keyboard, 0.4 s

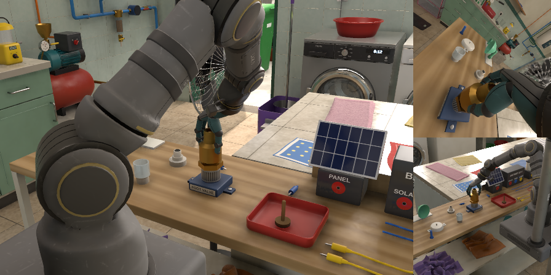R 1 381 860, 0 100 -1, -58 1 82, 47, tips 14 11 105, 19 70 105, 4 70 105. Base. Camera 494, -1 39 92, 100 2 0

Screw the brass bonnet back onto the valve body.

> f1 s1 e37 l1 x15
